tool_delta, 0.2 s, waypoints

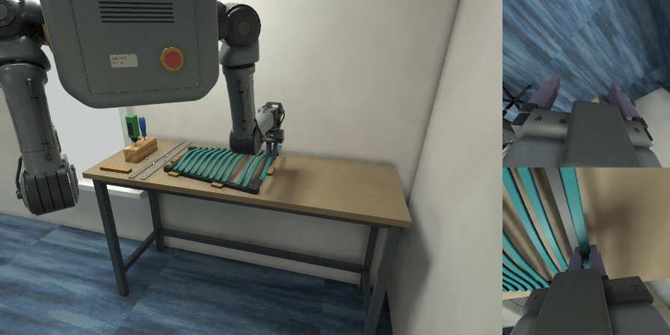R 95 553 1299, 0 100 0, 96 -1 -28, 16. L -622 508 887, 0 100 0, 93 0 38, 94. Base. Camera 641, 0 42 91, 100 0 0

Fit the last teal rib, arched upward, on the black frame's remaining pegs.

R487454500501500499484 L500500500 B500500500
